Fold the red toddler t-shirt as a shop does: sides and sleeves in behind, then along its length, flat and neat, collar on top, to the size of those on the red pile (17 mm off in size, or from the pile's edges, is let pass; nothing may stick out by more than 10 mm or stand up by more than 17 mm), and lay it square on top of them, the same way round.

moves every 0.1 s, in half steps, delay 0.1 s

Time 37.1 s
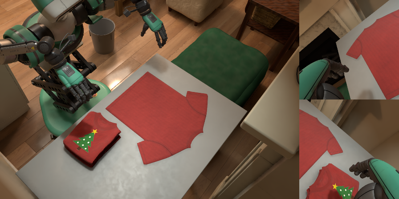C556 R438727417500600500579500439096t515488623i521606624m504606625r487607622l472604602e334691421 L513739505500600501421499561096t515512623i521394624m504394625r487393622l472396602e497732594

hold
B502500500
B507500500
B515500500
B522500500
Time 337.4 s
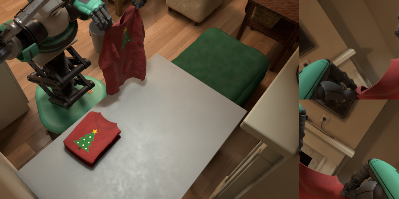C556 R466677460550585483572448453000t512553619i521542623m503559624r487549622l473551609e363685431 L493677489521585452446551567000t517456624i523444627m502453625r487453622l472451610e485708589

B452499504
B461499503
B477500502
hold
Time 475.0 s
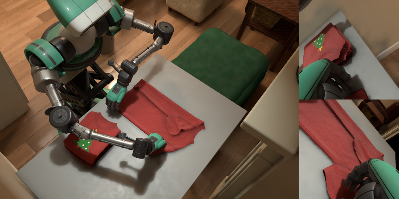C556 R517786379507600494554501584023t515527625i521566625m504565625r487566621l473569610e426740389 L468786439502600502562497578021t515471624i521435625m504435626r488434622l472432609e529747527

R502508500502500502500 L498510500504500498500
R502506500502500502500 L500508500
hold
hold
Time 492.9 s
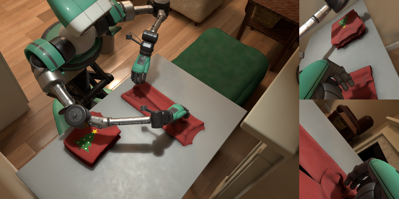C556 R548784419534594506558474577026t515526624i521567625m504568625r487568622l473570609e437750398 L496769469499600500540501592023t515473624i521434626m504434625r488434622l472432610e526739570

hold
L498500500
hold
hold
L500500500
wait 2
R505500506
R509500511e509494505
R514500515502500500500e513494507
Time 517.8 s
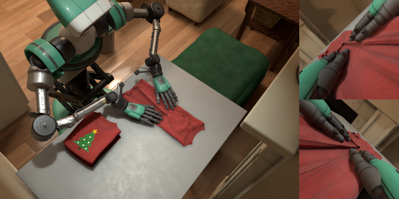C556 R506804429532594493592467478030t555604574i526643597m504654601r482645598l460623585e404750384 L529805458514594470461533586030t556396575i527356596m504346601r482355597l460378585e518755578

R498482500 L500478500
R500470500 L500466500
R500464500i500501499r500501499 L500462500502500500500i500499499m501500500r500500499
R500464502m500502499r500502498 L500464500m500498497
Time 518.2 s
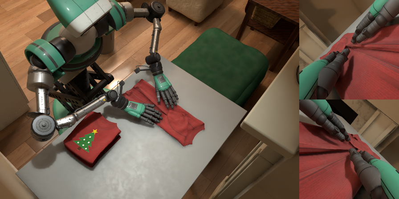C556 R506798429530595493592469478027t555604574i526642598m505649606r482643599l460623585e404747383 L529798458513595471460532586028t556396575i527357598m505349605r482356598l460378585e519753578

R500472502i501502498m499504497r500502498 L500472500
R500484500m499504496 L500484500m500498498
Rr500500499
R500498500
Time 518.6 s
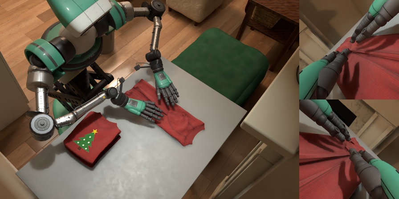C556 R506795429530595493592469478030t555604574i527643597m504653602r482644598l460623585e404746383 L529795458513595471460532586029t556396575i527357597m505346602r482355597l460378585e520751578

hold
B498500500
B488500500
B472500500
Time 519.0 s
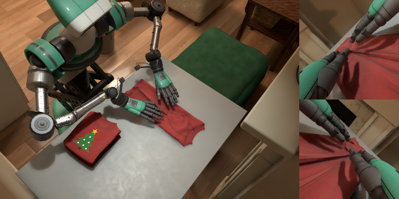C556 R505796430530595494593469478030t555604574i527643597m504653602r482645597l460623585e403746383 L529796459513595471460531586029t556396575i527357597m505347602r482355597l460378585e518751579

B458500500
B454500500
B462500500
B478500500
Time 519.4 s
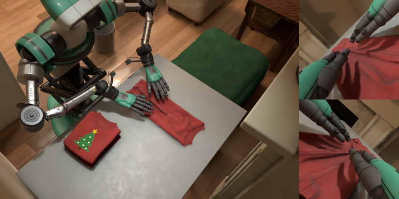C556 R490794441531595493592468478030t555604574i527643597m504653602r482645597l460623585e389746394 L514794470514595471461532586029t556396575i527357597m505347602r482355597l460378585e505751589

hold
hold
hold
hold
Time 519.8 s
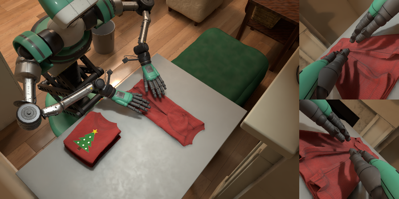C556 R491796441530595494593469478030t555604574i527643597m504653602r482645597l460623585e388746394 L514796470513595471460532586029t556396575i527357597m505347602r482355597l460378585e504751590

hold
hold
hold
hold
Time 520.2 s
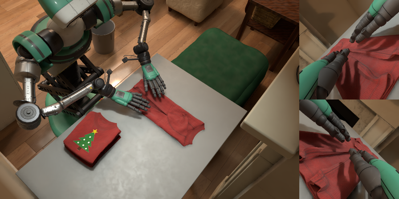C556 R490795441530595493592469478030t555604574i527643597m504653602r482645597l460623585e388746395 L513796470513595471460532586029t556396575i527357597m505347602r482355597l460378585e504751590

hold
hold
R499496506 L499494506
R497492510498500498500 L497492510
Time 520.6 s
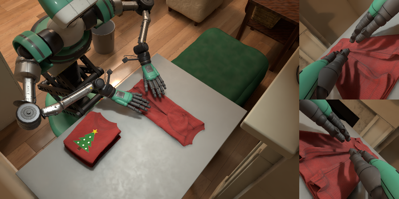C556 R490795442530595493592469478030t555604574i527643597m504653602r482645597l460623585e388746395 L513795471513595471460532586029t556396575i527357597m505347602r482355597l460378585e503751591

R497492510 L497490510498500500500
R497494508 L497494508
R498502504500500498500 L498500504
R500508502 L498508502
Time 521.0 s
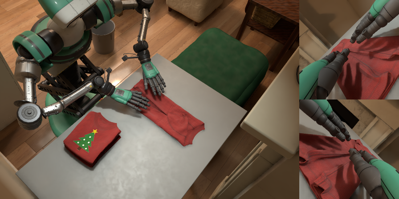C556 R490794443531595492592468478030t555604574i527643597m504653602r482645597l460623585e389746395 L513794472513595470460533586029t556396575i527357597m505347602r482355597l460378585e503750593

R500514500 L500514500
R500516500 L500518500
R500518500 L500520500
R500520500 L500520500
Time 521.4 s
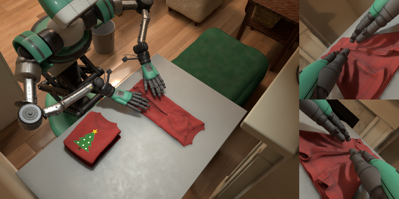C556 R490798443532595492592467478030t555604574i527643597m504653602r482645597l460623585e389748395 L513798472513595470460532586029t556396575i527357597m505347602r482355597l460378585e502751592

L500512500
R498506500
L498500500500500498500
hold
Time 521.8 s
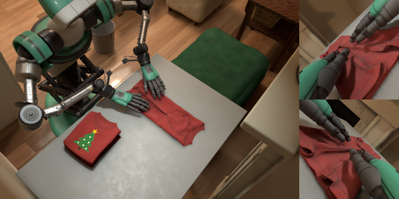C556 R490799443532595492592467478030t555604574i527643597m504653602r482645597l460623585e388749395 L513799472514595470460533586029t556396575i527357597m505347602r482355597l460378585e502752592

hold
hold
R500502500 L500502500
R500506500 L500506500
R500510500 L500510500
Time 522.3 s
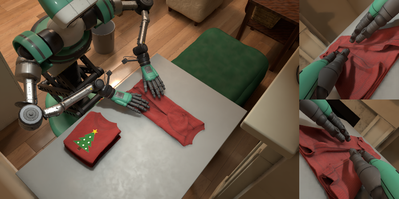C556 R490800443532595492592467478030t555604574i527643597m504653602r482645597l460623585e388749395 L513800472514594470461533586029t556396575i527357597m505347602r482355597l460378585e502752592

R500512500 L500510502
R500510500 L500510502
R500510502 L500510502
R500508502 L500510500
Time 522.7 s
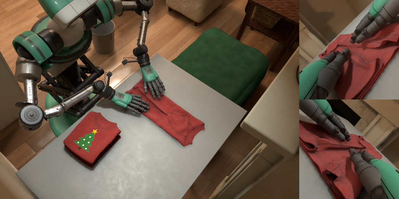C556 R490802443532595492592467478030t555604574i527644597m504653602r482645597l460623585e388751396 L513802472514594470461533586029t556396575i527357597m505347602r482355597l460378585e502753592

R500510500 L500510500
R500510500 L500510500
R498510500 L500510500
R500510500 L500510500
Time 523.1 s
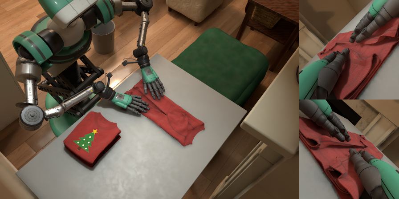C556 R490804443532594492592467478030t555604574i527644596m504654601r483645597l460623585e388752396 L513804472514594470461533586030t556396575i527357597m505346602r482355597l460378585e502754592

R500512500 L500510500
Ri500499501m501498502r500499502
Lr501500501
Ri500498502m501497504 Lm500502502
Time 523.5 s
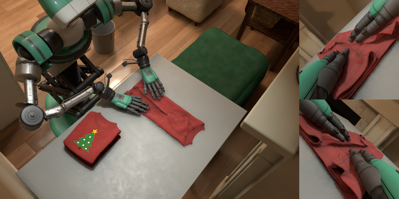C556 R490805444533594492591466478031t555604574i527645595m504655599r483646596l460623585e388752396 L513805472514594469461534586031t556396575i527356596m504345600r482354596l460378585e501754592

Ri500498503m501496504r499498503 Li500501501r501501502
Rm501496505 Lm500503503
Rm501496505r499497503
R500500500m501496505 L500496500r500502502
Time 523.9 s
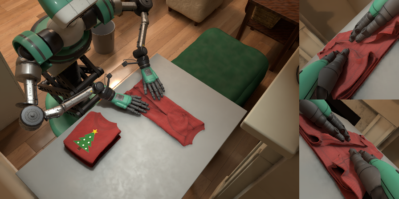C556 R490805444533594492591465478031t555604574i527644596m504655600r483646597l460623585e388753396 L513805472515594469461534586030t556396575i527356596m504346601r483354597l460378585e501754592

R500490500i500498503m501495505 L500486500i500502502m500503503
R500478500m501495505 L500474500m500503503
R500466500 L500464500i500500501r499500500
R500462500i500500499m500499501r500501500 L500460500i500499499m500499499r499499499
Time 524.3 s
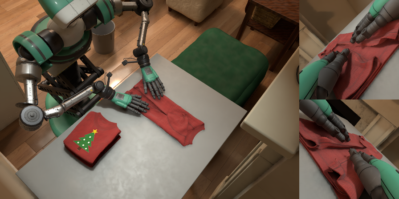C556 R490801444532594492592467478028t555604574i527642599m505650605r482643599l460623585e388751396 L513801472514594470461533586028t556396575i527357598m504349604r483356599l460378585e502753592

R500464500m500502498r500501499 L500464500
R500474498i500502497m499503497 L498476500m500498499
Ri500501499 L500488500i500501500m500499499
Li500501500
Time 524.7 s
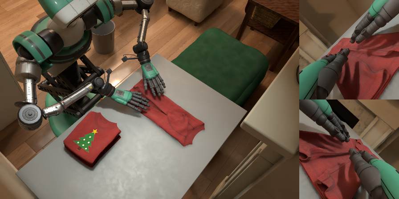C556 R490796443532595492592467478029t555604574i527644597m504653603r482644598l460623585e388748395 L513795472514594470461533586027t556396575i526360602m504347602r482355598l460378585e502751593

Rm500501499 Li500497496
hold
B495500500
B483500500
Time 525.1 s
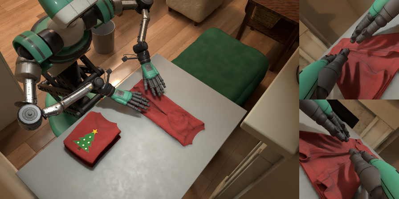C556 R489796444531595493592468478030t555604574i527643597m504654602r482644598l460623585e388748396 L512796472514595471461532586028t556396575i526360601m504347602r482355598l460378585e502751593

B468500500
B459500500
R493492507 B462500500
B477500500
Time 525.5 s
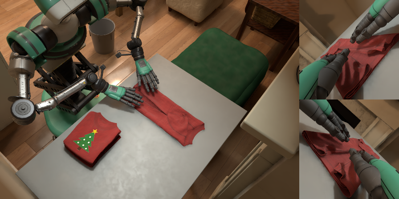C556 R477795453532594492592467478030t555604574i527643597m504654602r482644598l460623585e376748404 L500795481514594470461533586028t556396575i526360601m504347602r482355598l460378585e491751601

hold
hold
hold
hold
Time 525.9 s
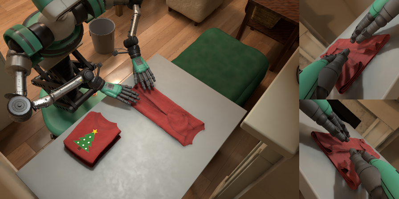C556 R477796453531595493592468478030t555604574i527643597m504654602r482644598l460623585e375749405 L500796481514595471460532586028t556396575i526360601m504347602r482355598l460378585e490751602

hold
hold
hold
hold
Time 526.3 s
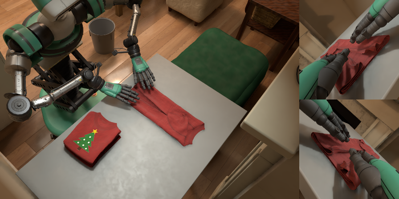C556 R477796453532595492592467478030t555604574i527643597m504654602r482644598l460623585e375749405 L500796482514594470461533586028t556396575i526360601m504347602r482355598l460378585e489751602

hold
hold
R491494509 L491496509
R482492518 L482492518
